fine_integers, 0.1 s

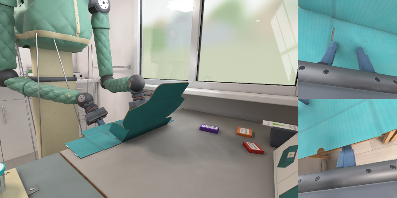R 429 49 710, 71 15 -68, -2 -97 -24, 0. L 589 161 757, 26 0 -97, -1 -100 0, 49. Base. Camera 1059 -353 1004, -64 75 -17, 76 65 2
42868,4942,71031,-26983,1569,-11257,0,58925,16100,75682,31142,-200,4098,4898,0,0,0

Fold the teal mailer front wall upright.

42821,4813,72262,-26986,1575,-11239,0,58938,16105,74844,31156,-225,4081,4901,17,-4,2
